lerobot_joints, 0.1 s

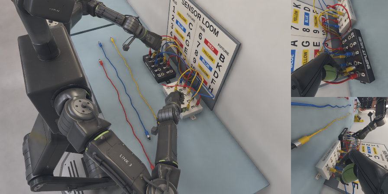R joints 59 68 -80 127 -138 29 148, 467 -166 90, 77 -2 -64, -1 100 -4, 12, tips 15 28 124, 15 66 125, 6 43 74, -10 41 66, -22 39 60. L joints 74 57 -84 117 43 -59 2, 521 219 97, 43 41 -81, -56 82 11, 0, tips 15 -40 126, 16 -55 127, 6 -45 63, -10 -42 56, -22 -41 51. Torso joints 437. Base. Camera 76 -614 896, 26 55 -79, 91 -42 0
{"right_j1.pos": 59.4, "right_j2.pos": 67.6, "right_j3.pos": -79.7, "right_j4.pos": 126.5, "right_j5.pos": -138.0, "right_j6.pos": 28.6, "right_j7.pos": 148.0, "right_grip.pos": 12, "right_thumb_x.pos": 15.1, "right_thumb_y.pos": 28.1, "right_thumb_z.pos": 124.3, "right_index_x.pos": 15.4, "right_index_y.pos": 66.0, "right_index_z.pos": 125.3, "right_middle_x.pos": 6.1, "right_middle_y.pos": 43.3, "right_middle_z.pos": 74.1, "right_ring_x.pos": -10.0, "right_ring_y.pos": 40.6, "right_ring_z.pos": 66.1, "right_little_x.pos": -21.7, "right_little_y.pos": 38.7, "right_little_z.pos": 59.6, "left_j1.pos": 74.0, "left_j2.pos": 56.8, "left_j3.pos": -84.1, "left_j4.pos": 116.7, "left_j5.pos": 42.5, "left_j6.pos": -58.5, "left_j7.pos": 1.7, "left_grip.pos": 0, "left_thumb_x.pos": 15.1, "left_thumb_y.pos": -40.0, "left_thumb_z.pos": 125.9, "left_index_x.pos": 16.0, "left_index_y.pos": -54.9, "left_index_z.pos": 126.5, "left_middle_x.pos": 6.1, "left_middle_y.pos": -44.8, "left_middle_z.pos": 62.9, "left_ring_x.pos": -10.0, "left_ring_y.pos": -41.7, "left_ring_z.pos": 56.2, "left_little_x.pos": -21.7, "left_little_y.pos": -41.4, "left_little_z.pos": 51.2, "t1.pos": 436.8, "forward.pos": 0.0, "left.pos": 0.0, "turn_left.pos": 0.0}

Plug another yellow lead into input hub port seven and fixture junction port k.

{"right_j1.pos": 59.4, "right_j2.pos": 67.5, "right_j3.pos": -79.7, "right_j4.pos": 126.5, "right_j5.pos": -138.0, "right_j6.pos": 28.6, "right_j7.pos": 148.0, "right_grip.pos": 12, "right_thumb_x.pos": 15.1, "right_thumb_y.pos": 28.2, "right_thumb_z.pos": 124.3, "right_index_x.pos": 15.3, "right_index_y.pos": 66.1, "right_index_z.pos": 125.2, "right_middle_x.pos": 6.1, "right_middle_y.pos": 43.4, "right_middle_z.pos": 74.0, "right_ring_x.pos": -10.0, "right_ring_y.pos": 40.6, "right_ring_z.pos": 66.1, "right_little_x.pos": -21.4, "right_little_y.pos": 38.6, "right_little_z.pos": 59.6, "left_j1.pos": 74.4, "left_j2.pos": 58.2, "left_j3.pos": -84.9, "left_j4.pos": 116.3, "left_j5.pos": 47.0, "left_j6.pos": -51.6, "left_j7.pos": -8.2, "left_grip.pos": 0, "left_thumb_x.pos": 16.1, "left_thumb_y.pos": -58.0, "left_thumb_z.pos": 120.2, "left_index_x.pos": 19.2, "left_index_y.pos": -36.8, "left_index_z.pos": 119.7, "left_middle_x.pos": 6.1, "left_middle_y.pos": -44.7, "left_middle_z.pos": 63.2, "left_ring_x.pos": -10.6, "left_ring_y.pos": -42.7, "left_ring_z.pos": 55.9, "left_little_x.pos": -21.3, "left_little_y.pos": -41.3, "left_little_z.pos": 51.3, "t1.pos": 436.8, "forward.pos": 0.0, "left.pos": 0.0, "turn_left.pos": 0.0}
